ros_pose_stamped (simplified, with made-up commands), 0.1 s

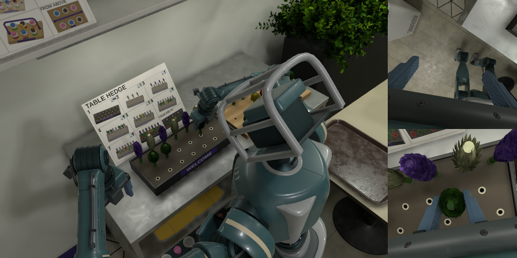R 453 -264 968, 32 -11 -94, -30 -95 1, 37. L 361 298 1183, 1 0 -100, 0 -100 0, 110. Base. Camera -81 519 1897, 41 -57 -71, -84 -53 -6
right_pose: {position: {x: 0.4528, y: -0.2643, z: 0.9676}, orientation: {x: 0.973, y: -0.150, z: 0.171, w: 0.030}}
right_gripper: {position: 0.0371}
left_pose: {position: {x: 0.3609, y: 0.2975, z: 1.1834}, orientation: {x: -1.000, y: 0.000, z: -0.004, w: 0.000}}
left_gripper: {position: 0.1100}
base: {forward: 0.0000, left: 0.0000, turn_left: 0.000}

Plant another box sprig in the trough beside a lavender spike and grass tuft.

right_pose: {position: {x: 0.4519, y: -0.2648, z: 0.9616}, orientation: {x: 0.973, y: -0.150, z: 0.172, w: 0.030}}
right_gripper: {position: 0.0275}
left_pose: {position: {x: 0.3608, y: 0.2972, z: 1.1831}, orientation: {x: -1.000, y: 0.000, z: -0.004, w: 0.000}}
base: {forward: 0.0000, left: -0.0001, turn_left: 0.000}
